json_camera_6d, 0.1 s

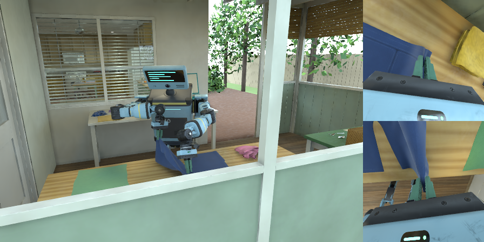R -159 121 1700, -6 97 23, -87 6 -49, 11. L 44 286 1362, 12 98 -18, -86 1 -51, 6. Base. Camera 1547, -2 -96 -26
{"right": {"position": [-0.159, 0.121, 1.700], "rotation": [0.495, 0.227, -0.839, -0.867, 0.063, -0.494], "gripper": 0.011}, "left": {"position": [0.044, 0.286, 1.362], "rotation": [0.495, -0.211, -0.843, -0.861, 0.012, -0.508], "gripper": 0.006}, "base": [0.000, 0.000, 0.000]}

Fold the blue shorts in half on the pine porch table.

{"right": {"position": [-0.159, 0.120, 1.700], "rotation": [0.495, 0.227, -0.839, -0.867, 0.062, -0.494], "gripper": 0.006}, "left": {"position": [0.044, 0.286, 1.362], "rotation": [0.495, -0.212, -0.843, -0.861, 0.011, -0.509], "gripper": 0.004}, "base": [-0.001, 0.003, -0.004]}
